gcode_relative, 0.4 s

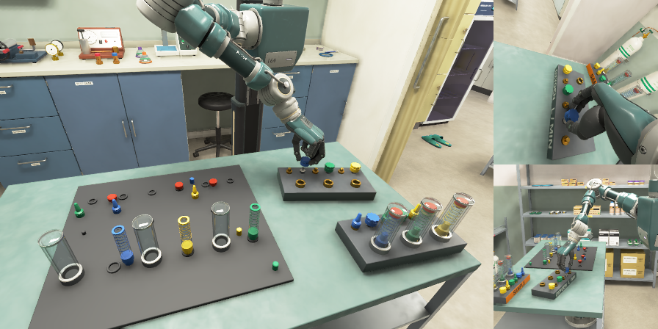R 461 -96 84, 3 2 -100, 75 66 3, 22, tips 15 27 124, 24 64 125, 7 63 126, -10 43 56, -22 42 51. Base. Camera 952 -562 501, -72 39 -57, 45 89 4

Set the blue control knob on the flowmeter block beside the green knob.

G91 G1 X-0.4 Y-5.0 Z-8.5 A0.0 B0.0 C0.0 S6.7
M100 (thumb) 0.9 0.6 0.1
